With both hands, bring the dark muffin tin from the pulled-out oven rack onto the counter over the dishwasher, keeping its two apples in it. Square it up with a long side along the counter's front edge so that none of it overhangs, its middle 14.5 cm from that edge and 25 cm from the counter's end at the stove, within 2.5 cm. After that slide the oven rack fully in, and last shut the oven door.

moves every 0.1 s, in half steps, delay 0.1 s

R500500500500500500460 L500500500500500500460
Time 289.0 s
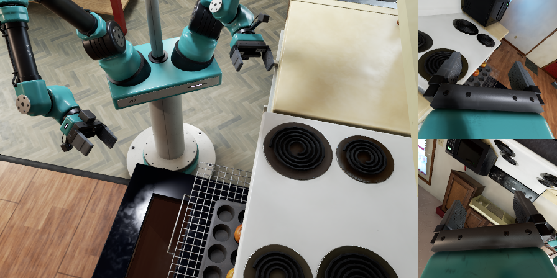C555 R429717390573521434540565565094 L539702454523514404406476474094

R501506503501498503460 L496506498502502496460
R502516505504496509460 L494516494505504491460
R501534512508492518460 L485536490511508483460
R502554517511486531460 L477558483519512474460
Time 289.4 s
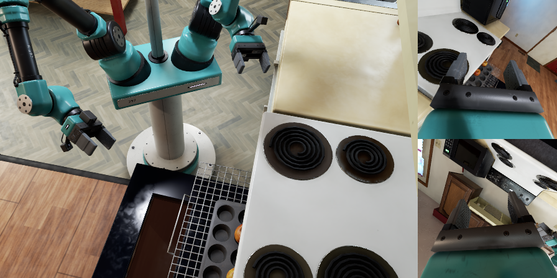C555 R430721392573528438533565568065 L538706453521517404404484476064

R501574523513482543460 L471580478523518465500
R501588528513480552465 L464596474525526457500
R500594530508480557500 L461602472526528455500
R500602530502482560500 L459608471526530455500
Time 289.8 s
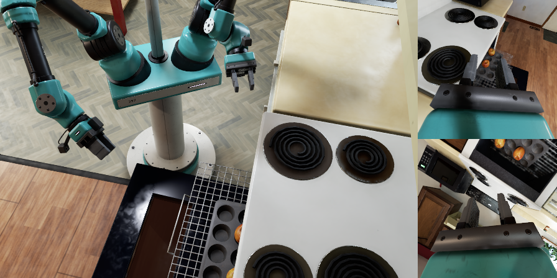C555 R430739397565558451499565576029 L530725447512530405402517493033

R499602527493486560500 L459608471525532457500
R501592519484490555500 L461598475521532461500
R501582514478494549500 L465586477518528467500
R503588511474492548500 L463592476516530466500
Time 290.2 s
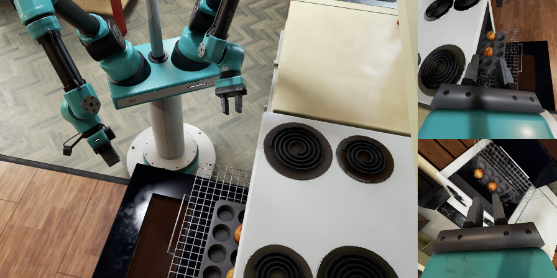C555 R430759401542575448467566568021 L522747441502544410412544519033

R510600507473484549500 L459602471517536464500
R517600498476478540500 L459606471515538463500
R522588489480474524500 L461600475513536468500
R527576483482474508500 L465592477509534471500
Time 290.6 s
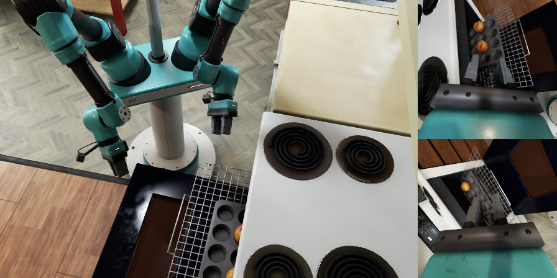C555 R433779400530574440440563548021 L513769435491554417435561546033

R532568474481474497500 L465590477508532473500
R540562465483474486500 L463592476505534473500
R545556454483476477500 L467594473503534474500
R549552447483476468500 L477598472503532474500
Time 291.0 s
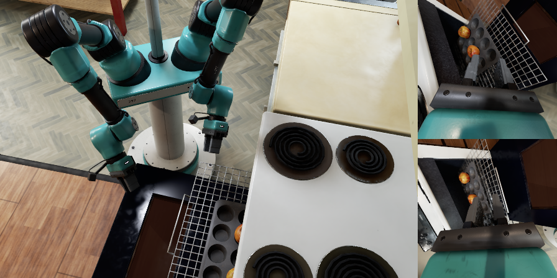C555 R442792393547563438438574527021 L506789429483560422462569562033

R549548442485474460500 L488602468500530475500
R552548442487472452500 L513600464497528476500
R553550444490470447500 L536596463494522477500
R552554453493464446500 L557588462493518476500
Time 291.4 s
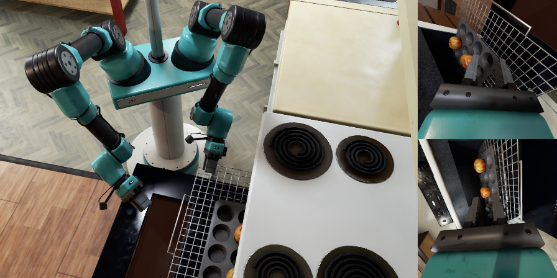C555 R454802381576536446462592508021 L508811422479563425489575566033

R548558462494460447500 L568580462490516476500
R538556475498462453500 L568568466489514478500
R530552487499466463500 L559556471492510482500
R519536494499474477500 L542536482494506486500
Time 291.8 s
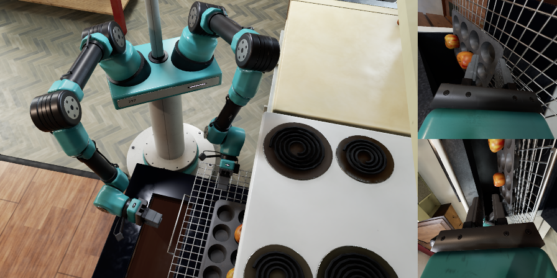C555 R464814375595506470494600500021 L522826414481561423509579561033

R508526498500484487500 L526524489496504491500
R501512498501492494500 L512510495
hold
hold
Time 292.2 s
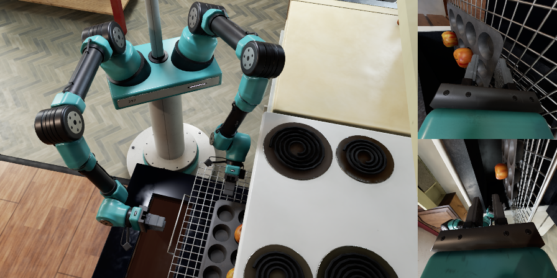C555 R465817375598500479500600501021 L525829413482560422513580559033

hold
L499508497
L499516493
L499528488
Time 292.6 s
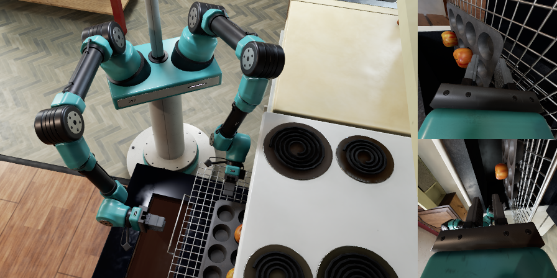C555 R465817375598500478500600501021 L525831412482560422513580559033

L498536483500498500500
L498538478
L496530478
L496524478
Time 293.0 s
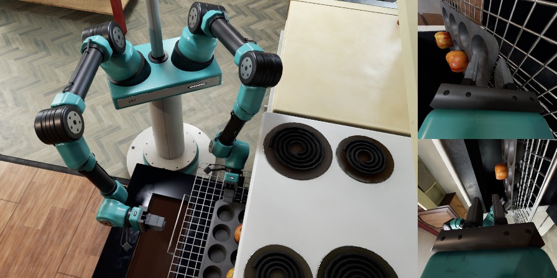C555 R465817375598500478500600501021 L525838408483560422512580559033

L494520477
L494516481
L496512486
hold
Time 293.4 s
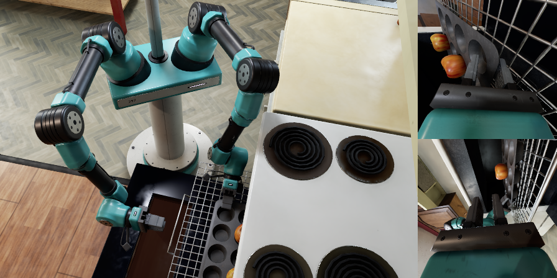C555 R465817375598500478500600501021 L524842404483560422512580559033

hold
L500500500500500500466
hold
hold
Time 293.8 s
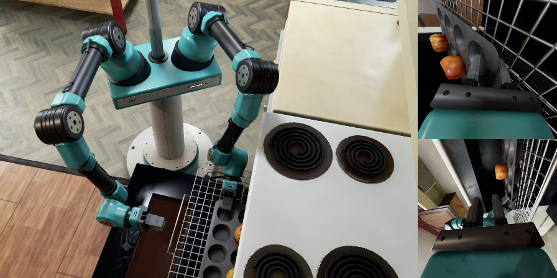C555 R465817375598500478500600501021 L524842403483560422512580559021

hold
L500500500501500498500
hold
hold
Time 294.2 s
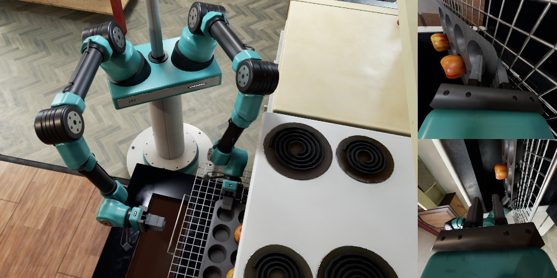C555 R465817375598500478500600501021 L524842403483559421511581558020

L497500505
L492500511505502498500
L484498525504502500500
L477498535506504501500
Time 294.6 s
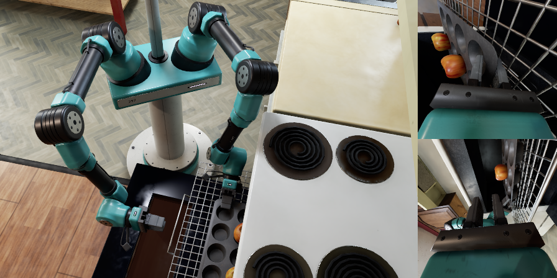C555 R465817375598500478500600501021 L522842406483558420511581557020

L470496547507504504500
L464496558507502504500
L458494566508502507500
L454494568509504509500
